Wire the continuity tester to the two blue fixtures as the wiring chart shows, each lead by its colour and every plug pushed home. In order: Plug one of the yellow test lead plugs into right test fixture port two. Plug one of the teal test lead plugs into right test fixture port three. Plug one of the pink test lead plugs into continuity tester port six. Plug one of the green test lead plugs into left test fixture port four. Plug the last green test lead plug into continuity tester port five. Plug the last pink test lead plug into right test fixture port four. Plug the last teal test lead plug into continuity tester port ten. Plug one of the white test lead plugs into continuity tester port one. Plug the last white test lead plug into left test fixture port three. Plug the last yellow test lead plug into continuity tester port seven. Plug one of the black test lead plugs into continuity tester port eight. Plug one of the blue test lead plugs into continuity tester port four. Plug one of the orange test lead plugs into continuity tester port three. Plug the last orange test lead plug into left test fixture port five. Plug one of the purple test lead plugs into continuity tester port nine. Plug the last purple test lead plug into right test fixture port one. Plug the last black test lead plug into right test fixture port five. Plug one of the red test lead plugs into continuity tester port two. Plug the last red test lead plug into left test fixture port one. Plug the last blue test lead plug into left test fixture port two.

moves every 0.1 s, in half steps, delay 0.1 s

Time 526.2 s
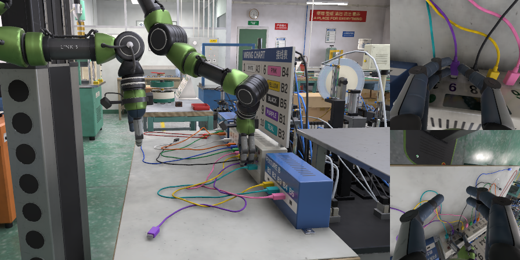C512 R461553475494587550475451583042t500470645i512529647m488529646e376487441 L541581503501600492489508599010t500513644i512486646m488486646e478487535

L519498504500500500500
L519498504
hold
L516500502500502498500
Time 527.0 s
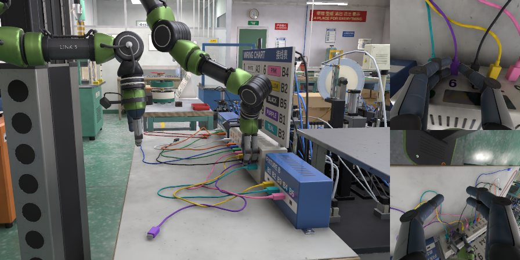C512 R461552475494587550475451583042t500470645i512529647m488529646e376487442 L543581504500600493491507599010t500513644i512486646m488486646e482484533

L518498502
hold
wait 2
L508500501t500480490i500518493m500517493
L500498500t500493497i500506498m500506498
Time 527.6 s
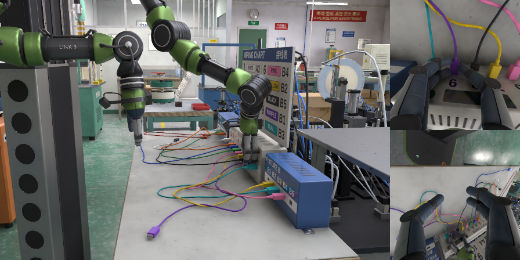C512 R460552475495587550475451583042t500470645i512529647m488529646e376487442 L543581504500600493492507599010t500513644i512486646m488486646e482484533

L498498500t500501500i500499500m500499500
Lt500502500i500498500m500498500
L498494500t500502500m500498500
L498486500
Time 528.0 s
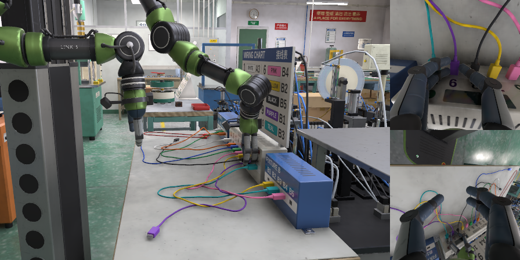C512 R461553475494587550475450583042t500470645i512529647m488529646e377487442 L543580504501600493492507599014t500515644i512483647m488484647e480485534

L498474500
L496464501
L494456501t500499500
L488454502500502502500
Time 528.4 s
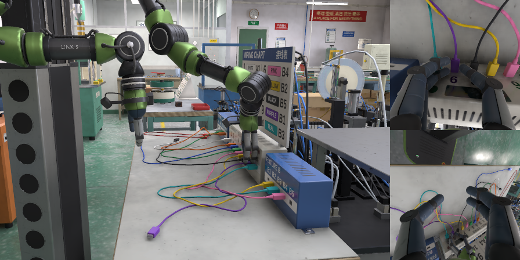C512 R461553475494587550475450583042t500470645i512529647m488529646e376487442 L543577504501600493492507599016t500516644i512483647m488483647e478487535

L474454504500508502500t500501500i500499500m500499500
L459456510500518502500t500502501
L442464532502530502500t500503501
L427470560506536499500
